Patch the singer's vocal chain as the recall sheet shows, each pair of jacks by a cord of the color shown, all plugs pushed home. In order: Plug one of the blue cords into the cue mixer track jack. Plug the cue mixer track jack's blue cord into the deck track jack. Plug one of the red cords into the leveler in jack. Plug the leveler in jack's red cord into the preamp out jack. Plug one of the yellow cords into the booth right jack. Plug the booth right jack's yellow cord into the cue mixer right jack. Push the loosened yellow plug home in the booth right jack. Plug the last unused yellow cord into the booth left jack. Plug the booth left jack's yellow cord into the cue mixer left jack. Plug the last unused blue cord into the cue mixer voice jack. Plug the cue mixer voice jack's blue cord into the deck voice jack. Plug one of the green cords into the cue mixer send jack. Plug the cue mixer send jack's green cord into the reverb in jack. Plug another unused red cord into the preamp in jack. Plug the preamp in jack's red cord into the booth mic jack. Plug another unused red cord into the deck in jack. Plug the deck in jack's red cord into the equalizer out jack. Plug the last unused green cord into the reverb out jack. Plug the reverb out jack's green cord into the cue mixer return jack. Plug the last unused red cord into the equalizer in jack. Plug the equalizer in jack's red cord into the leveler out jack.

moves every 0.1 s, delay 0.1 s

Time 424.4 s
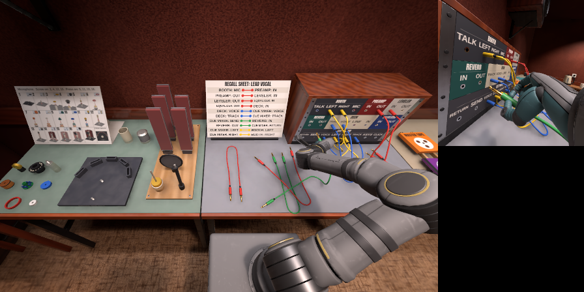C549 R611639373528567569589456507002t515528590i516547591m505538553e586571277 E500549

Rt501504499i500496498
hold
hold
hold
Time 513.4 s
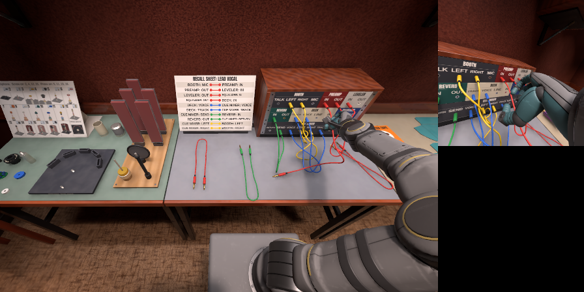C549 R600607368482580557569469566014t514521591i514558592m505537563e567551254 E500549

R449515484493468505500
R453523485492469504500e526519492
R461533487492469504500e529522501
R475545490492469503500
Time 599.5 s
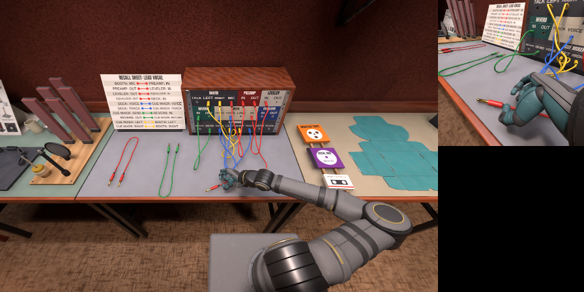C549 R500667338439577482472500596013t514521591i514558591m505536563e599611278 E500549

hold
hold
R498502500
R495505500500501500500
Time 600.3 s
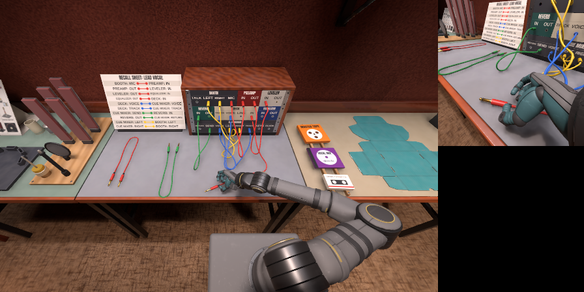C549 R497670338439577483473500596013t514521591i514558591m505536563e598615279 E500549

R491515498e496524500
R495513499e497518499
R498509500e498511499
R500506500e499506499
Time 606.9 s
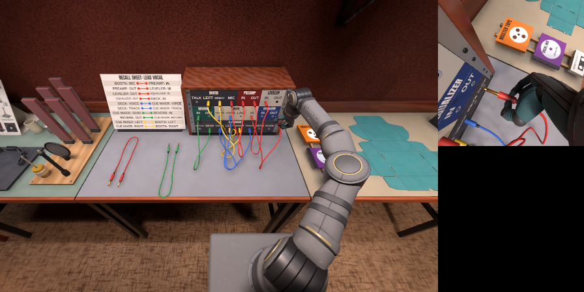C549 R567639401445573540577563488002t515528590i516546591m506538552e576591304 E500549

R499508510t500507497i501493496
R499503507t500505499i501495498
R500501505
hold
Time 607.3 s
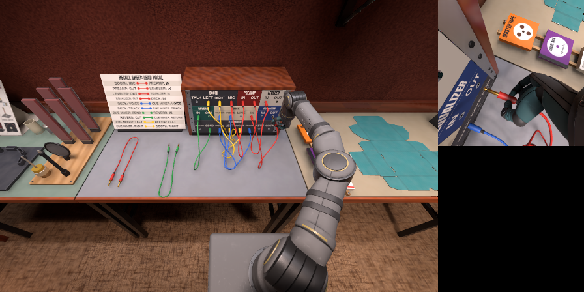C549 R567643405446573541576563488002t515528590i515547592m506538552e573595307 E500549

hold
R501499500
hold
hold
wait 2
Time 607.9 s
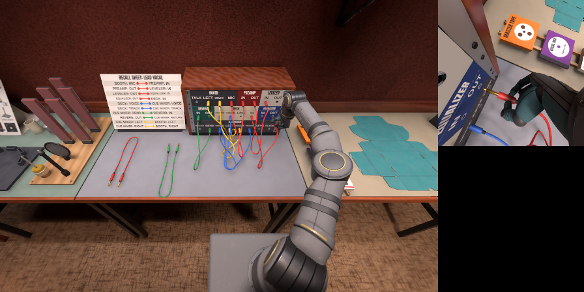C549 R567643405446573542576563488003t514527591i516547592m506538552e572595308 E500549

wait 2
R500500500500503500500
R499501501500505500500
R499501503500506500500
R499500504
R500500505
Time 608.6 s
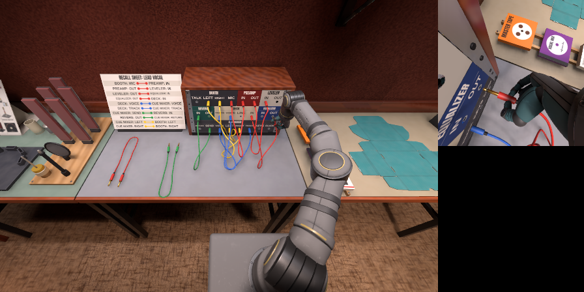C549 R567643406448573544576563485003t514527591i516547592m506538552e572595308 E500549

R500500505
R500500505
R500499505
R500499504503501500500
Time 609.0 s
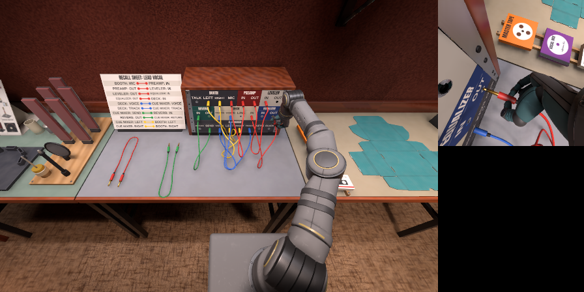C549 R567643408448573545576563484003t514527591i516547592m506538552e570596310 E500549

R501499502506502500500
R501499501510504500500
R501498500512505500500
R501498500511505500500e520495484
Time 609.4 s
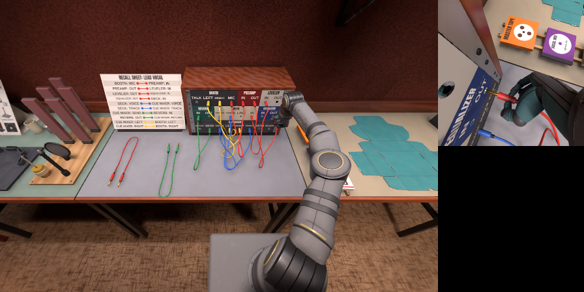C549 R567643409450570551575564486003t514527591i516547592m506538552e572595309 E500549

R500498500509504500500
R500498500506502500500
hold
R500499500
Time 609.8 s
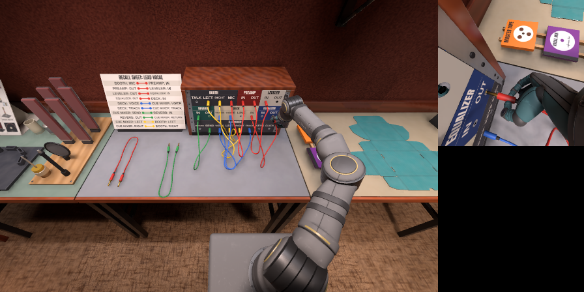C549 R567642409452565559575565489003t514527591i516547592m506538552e577594304 E500549

hold
hold
Rt501508496i501492496m500500501
Rt502511494i502490494
R500500501
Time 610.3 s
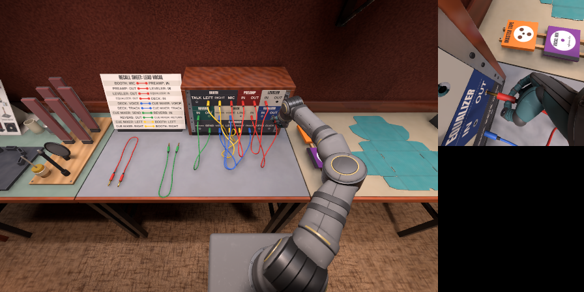C549 R567642409452564560575566490002t515528590i515547592m506538553e577593304 E500549

R500500502t501511495i502489494
R501500505
R501499508
R500499512t501512495i501488493
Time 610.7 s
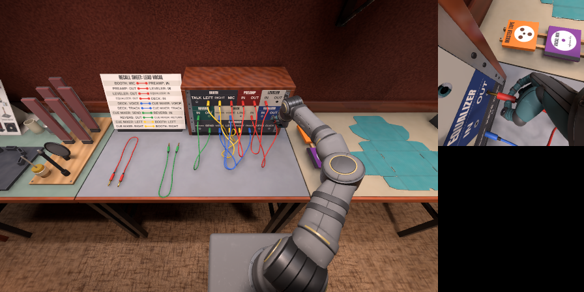C549 R567643410452564560575565490002t515528590i517547592m506538553e577594304 E500549

R500499515t501514493i501486491
R500499519t502516491i502484489
R500500519t503518490i503483488
R500499518t504519489i504481486m500500499
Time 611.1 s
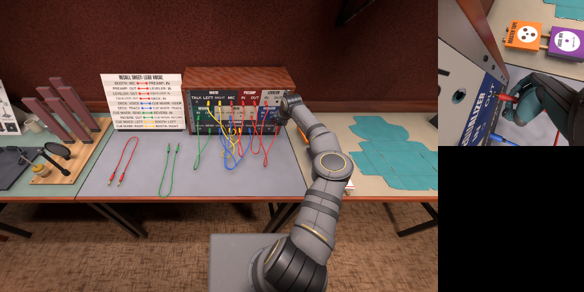C549 R567642414452564559575566490000t512529589i516547592m506538553e573596308 E500549

R500500518t506520488i505480485
R500500515
hold
R501500510
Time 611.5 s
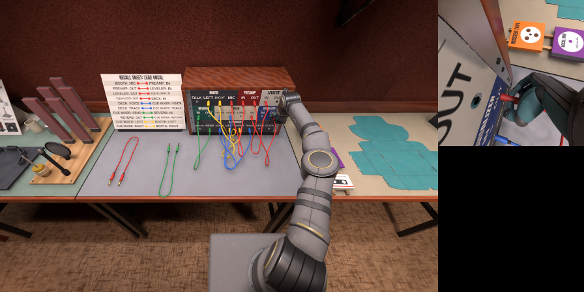C549 R567642418452564560575566489000t511530589i516547591m506539552e568598313 E500549

hold
hold
hold
R500500505
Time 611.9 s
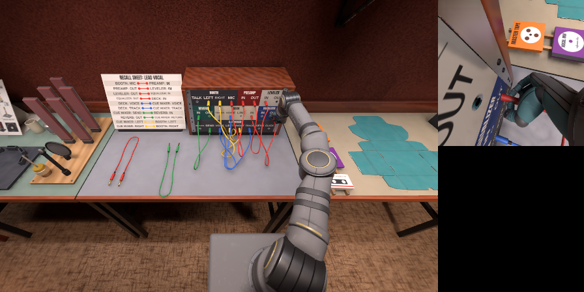C549 R567642419452564560575566489000t510530589i516546591m506539551e567599314 E500549

R500500502
R500500499
R500500497
hold
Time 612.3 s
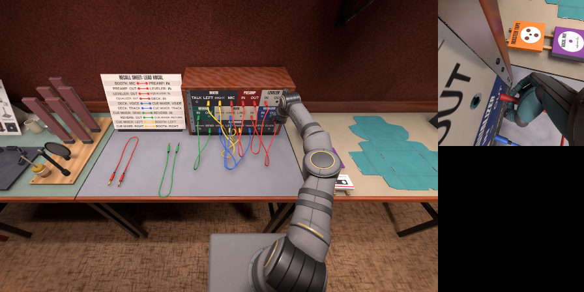C549 R567643417452564560575566490000t511530589i516546592m506538552e568598312 E500549

R501499499
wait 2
Rt504516492i504484490
Rt501506498i501494497
Rt500499500i500500499
Ri500501499
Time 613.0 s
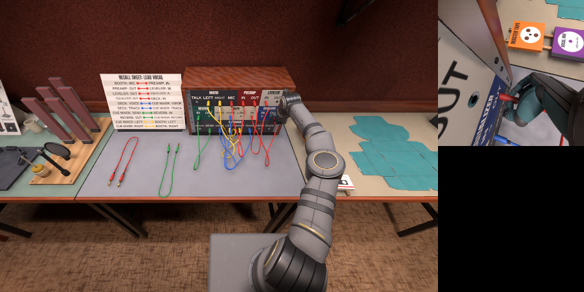C549 R567642416452564560575565490001t511529590i515547592m506538552e570597310 E500549

Rt501499499i500501499
Rt501498499i500501499
Rt500495500i499506500m500500502
Rt501491501i499510500m500499505
Rt502493501i499508500m500498506
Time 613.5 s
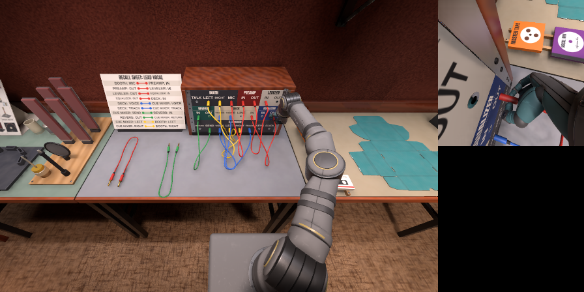C549 R567642416452564560575565490007t512525589i515550592m506538553e570597310 E500549

Rt502498501m500499506
Rt502502500m500499504
Rt501502500i500499500m499499504
Ri500499500m499500505
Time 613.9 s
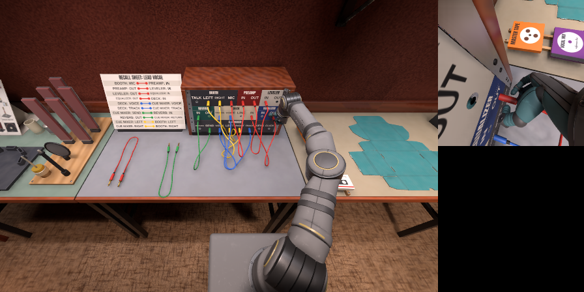C549 R567642416452564560575565490015t514520590i514558592m506536558e570597310 E500549

hold
R500501500m500501505
R501500499m500502505
R502498497m500502505
R506493493m500503505
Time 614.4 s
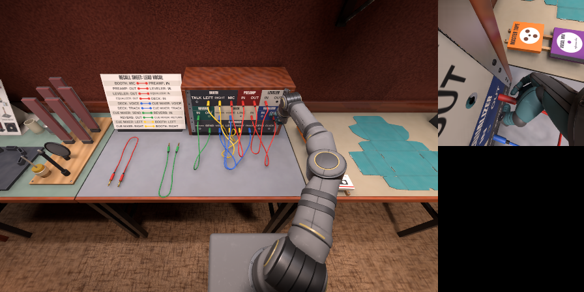C549 R567642416452564560575565490013t514521590i514557592m505535562e570597310 E500549

R509488488
R512482477m500501501
R513478467m500500499
R512475455m500500498
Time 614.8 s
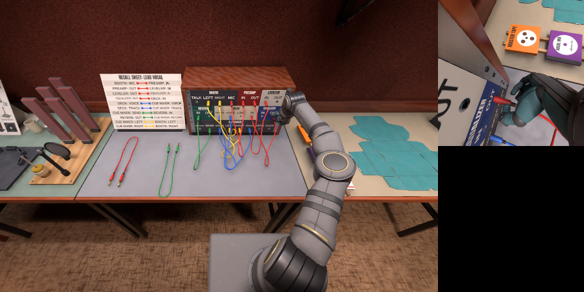C549 R569639412452564560575565490014t514521590i514557592m505538566e575594306 E500549

R509472448
R505467446m500499498
R503462448e521473452
R501457451
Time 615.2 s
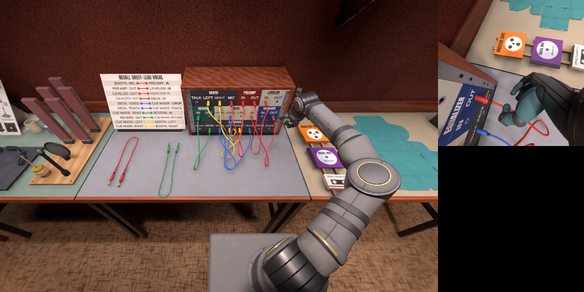C549 R573630397452564560575565490014t514521590i514557592m505538564e585584292 E500549

R501455454
R500458460
R500464467
R500474476
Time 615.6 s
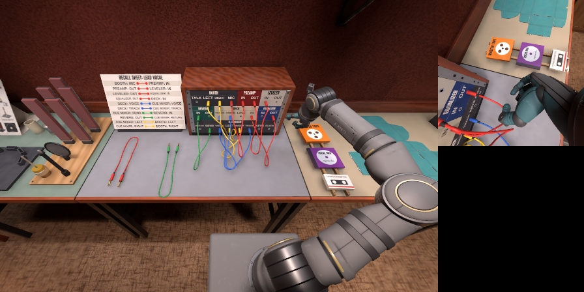C549 R573617382452564560575565490014t514521590i514557592m505537563e589576277 E500549

R500482484
R500490491
hold
hold
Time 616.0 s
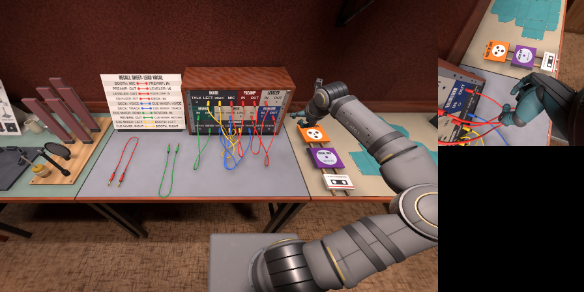C549 R573609375452564560575565490014t514521590i514557592m505537563e589573271 E500549

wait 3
R500500501
hold
hold
B500503500
B500513500
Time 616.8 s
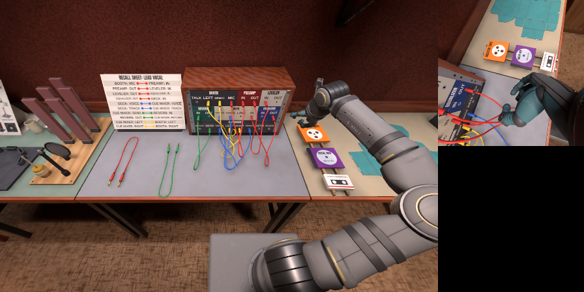C549 R573609375452564560575566490014t514521590i514557592m505537563e589573271 E500549

B500528500
R497499501 B500543500
B500554499
B500562499
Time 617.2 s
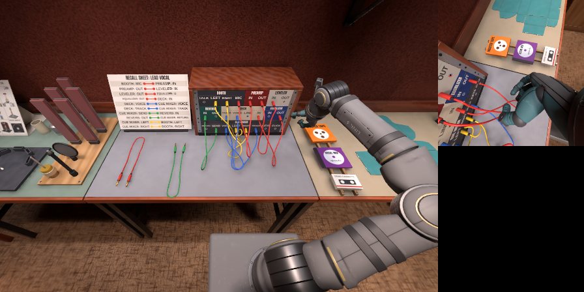C549 R573609375452564560575566490014t514521590i514557592m505537563e591573271 E500549

B500566499
B500565500
B500560500
B500552500
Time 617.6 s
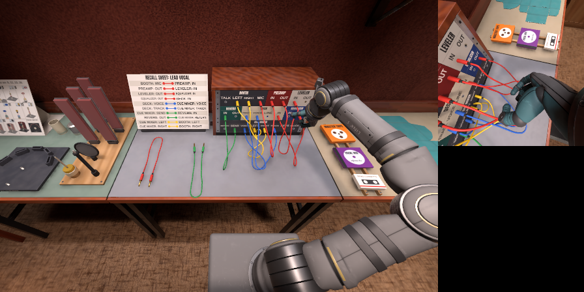C549 R573609375452564560575565490014t514521590i514557592m505537563e593573271 E500549

B500541499
B500526499
hold
hold
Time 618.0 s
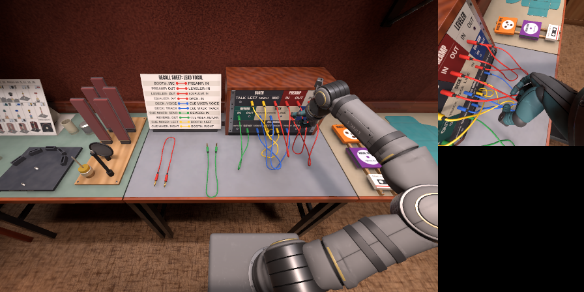C549 R574609375452564560575565490014t514521590i514557592m505537563e591573271 E500549

hold
hold
hold
hold
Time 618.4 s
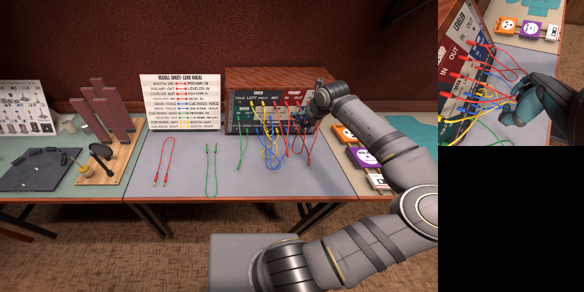C549 R573609375452564560575566490014t514521590i514557592m505537563e589573271 E500549

hold
R494501501500500499500
R486503501500500498500
R472505502500500496500
R460507502500500495500
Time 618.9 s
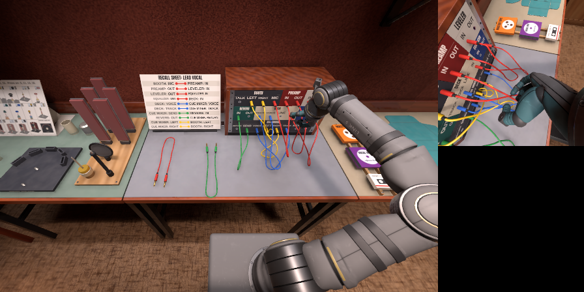C549 R571610375453565560576565490014t514521590i514557592m505537563e588572272 E500549

R448509503500500492500
R439512503500499490500
R435514503501499487500
R434516503501499486500
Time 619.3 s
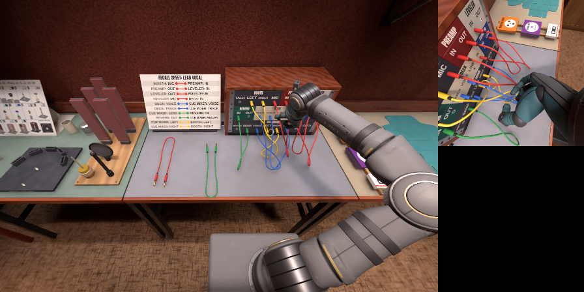C549 R557612376457568560580559490014t514521590i514557592m505537563e583568276 E500549

R436520503501499485500
R438525503501499484500
R441532503501499483500e458500540
R444537503501499483500e457508543
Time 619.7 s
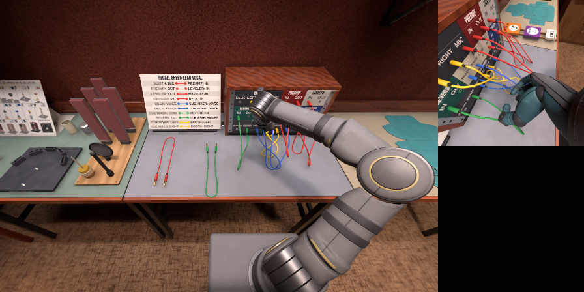C549 R536619377469574560589545492014t514521590i514557592m505537563e571563286 E500549

R447541502501499483500e457516545
R449544502501499483500
R450546502502499484500
R451547502502499485500
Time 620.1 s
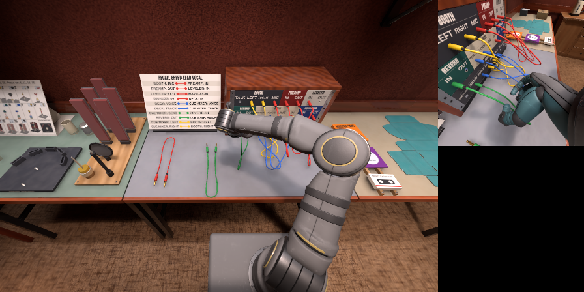C549 R519632378483578561596527493014t514521590i514557592m505537563e557567300 E500549

R451548503502499486500
R453549504501499486500
R457551507501499488500
R464551509501499490500
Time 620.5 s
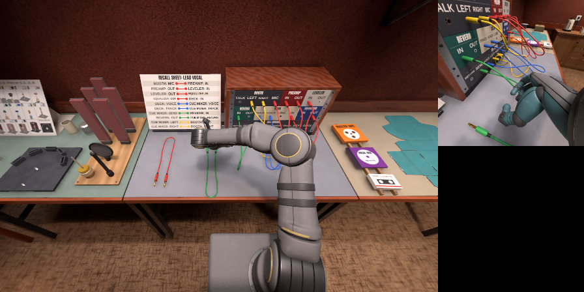C549 R504647379496578562599511494014t514521590i514557592m505537563e540578312 E500549

R476544511501499493500
R487535511
R496524510501500498500
R500516508
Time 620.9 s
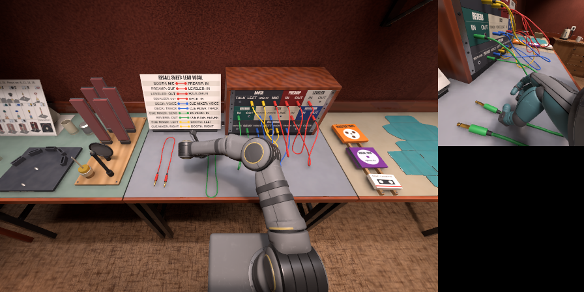C549 R494664383503578562600500495014t514521590i514557592m505537563e525594317 E500549

R501509505
R501505503
hold
hold
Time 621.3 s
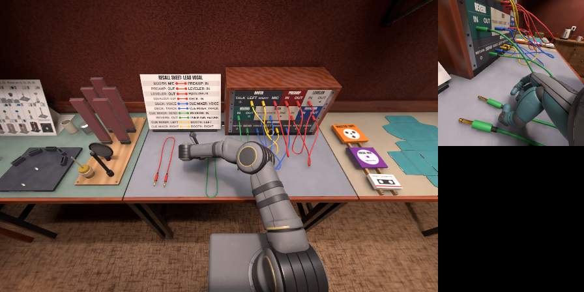C549 R494667385504578563600500494014t514521590i514557592m505537563e524596317 E500549

R501500500
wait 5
R502499500
hold
hold
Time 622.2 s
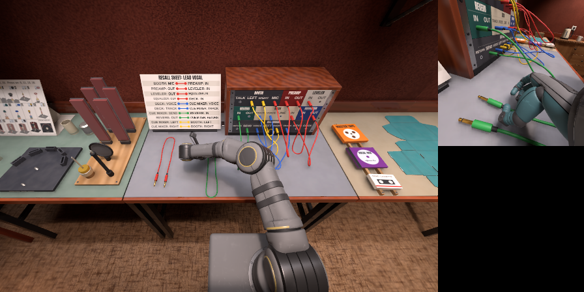C549 R494667385504578563600500494014t514521590i514557592m505537563e524596317 E500549

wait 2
R501502502t500502500
R501504505t501506499i501494498m500500498
R502509511t500502500i500498500m500500499
R503512515t500503499i500496499
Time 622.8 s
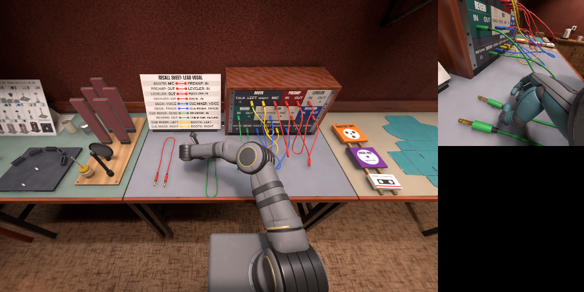C549 R494668385504578563600500494011t514523590i514556591m505537562e524596317 E500549

R503515516t501510496i502491496m500500498
R503516513t500499500i500499500m500500501
R502515509t500497502i500503502
R501512505i499505503
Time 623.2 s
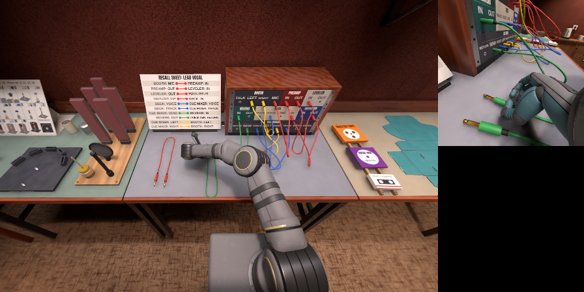C549 R495672390504578563600500494001t515529588i516549589m505537561e522601318 E500549

R501509502t500498501
R501506501
hold
hold
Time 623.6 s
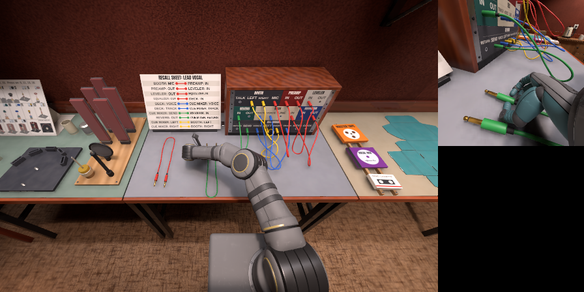C549 R495676391504578563600500494009t515524590i515554592m505537562e521604318 E500549

hold
Rt500505500i500495500
hold
Rt499502500i500495500
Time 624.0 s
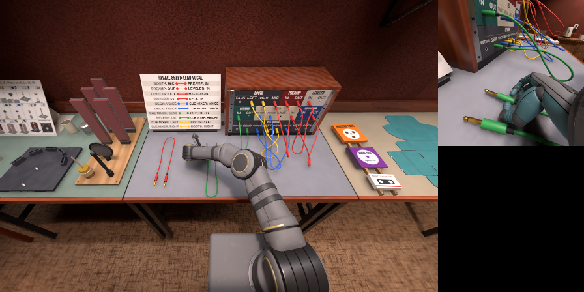C549 R495676391504578563600500494007t515525590i515553592m505536562e520604318 E500549

Rt499498500i500495500
Rt499499499i500498499
Rt500505498i501495497m500500498
Rt501510496i502491495m500500497
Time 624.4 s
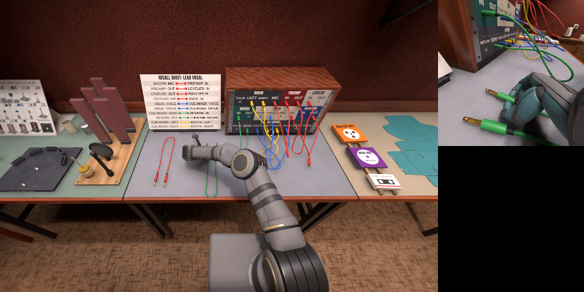C549 R495676391504578563600500494004t515526590i515549592m505536562e520604318 E500549

Rt501511495i502491495
R501501500m500500497
Ri501491496
Rt500510496
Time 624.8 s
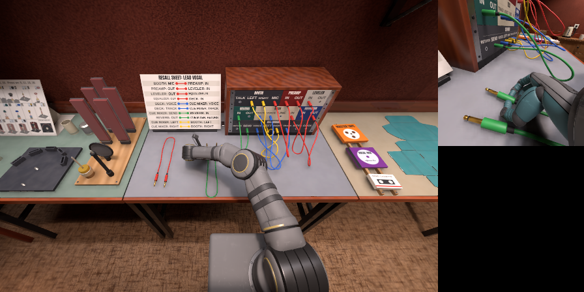C549 R495676391503578563600500494002t516528589i517547591m505537560e521604318 E500549

Ri501491495m500500497
hold
hold
Rt501511496i502491495m500500498
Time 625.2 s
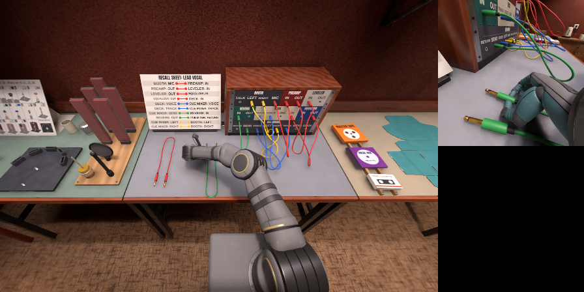C549 R495676392504578563600500494002t515528589i516547591m505537556e520605318 E500549

hold
hold
Ri500490494m500501498
hold
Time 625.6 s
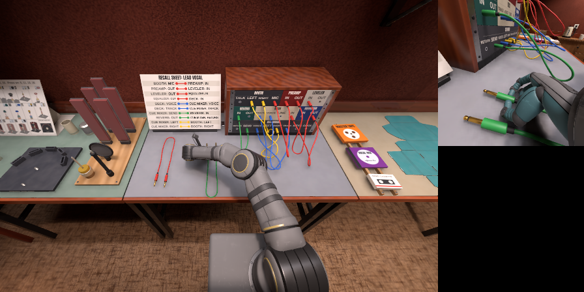C549 R495676391504578563600500494002t515528590i518547592m505537554e520604318 E500549

R501499500
R501496499
R501490498
R502483497t502509495i498492495
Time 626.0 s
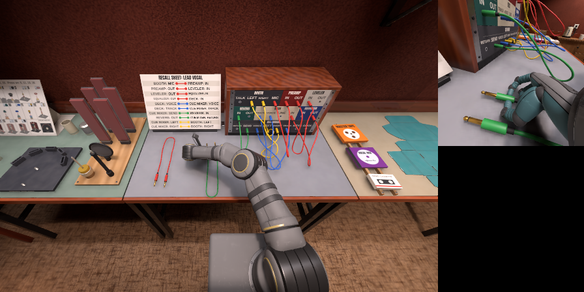C549 R495676391504578563600500494002t514528590i520547592m505538553e521604318 E500549

R504472497499500499500t502506497i497495497e511483500
R508461497496500497500t503505498i497496498
R512450498493499494500t502505498
R517443499491499491500
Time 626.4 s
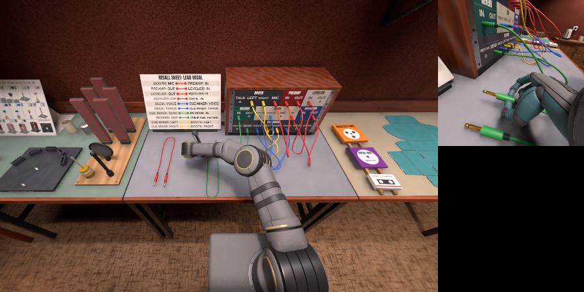C549 R496668390504578562600499495003t515528590i517548592m505538553e523599318 E500549

R520440499489499489500
R522439500488499488500
R527443502488500489500
R534449505489500489500
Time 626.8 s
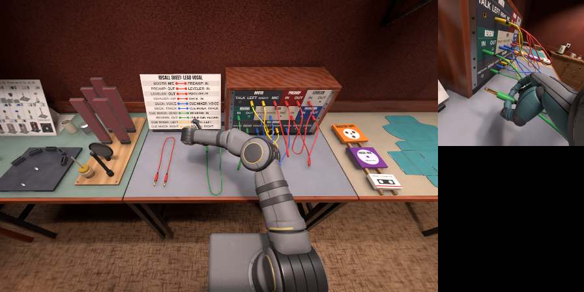C549 R502650390512584553599487497003t515528590i516548592m505538553e527589316 E500549

R544460508491500491500t501506497i500494497
R552474512494499494500t501507496i501493496
R558488516496500496500t501508496i501492496
R559500520t501505498i501495497
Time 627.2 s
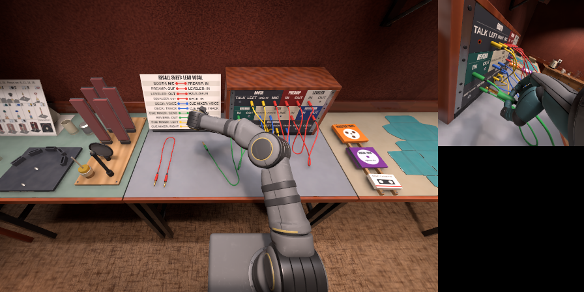C549 R515636391521588543597477499003t515528590i515548592m505538553e531582314 E500549

R553510522t500504498
R545518523
R534521521t500505498
R523518518
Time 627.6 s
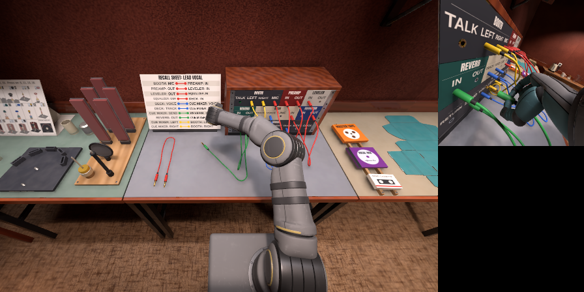C549 R532637398523588542597475499003t515528590i515548592m505538553e539582314 E500549

R513513513
R506507510
R502503508
R501500506
